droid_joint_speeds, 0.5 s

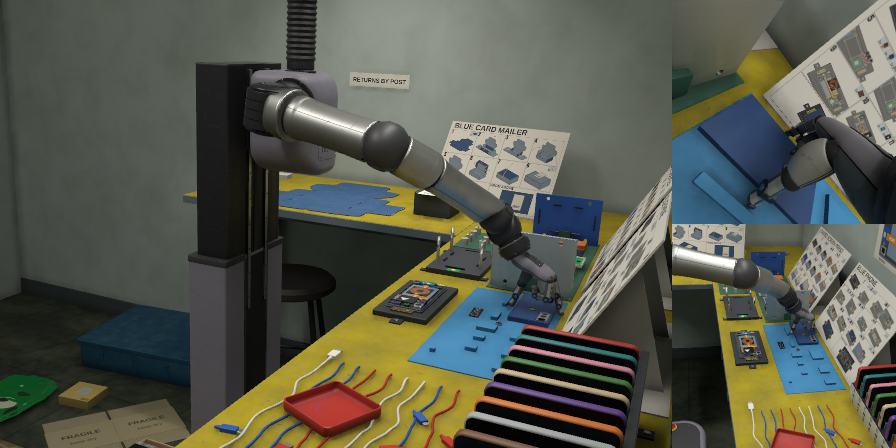R joints 84 16 62 70 51 46 -97, 608 -5 14, -1 0 -100, 100 0 -1, 59, tips 12 -10 103, 13 87 104, 5 36 63, -9 34 56. Torso joints 808. Base. Camera 831 -1435 515, -42 88 -24, 90 44 4

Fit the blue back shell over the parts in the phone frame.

[0.00, 0.00, 0.00, 0.00, 0.00, 0.00, 0.00, 0.54, 0.000, 0.024, 0.005, 0.000, -0.018, 0.005, 0.000, 0.000, -0.004, 0.000, 0.000, -0.003, 0.000, 0.000, 0.000, 0.000]
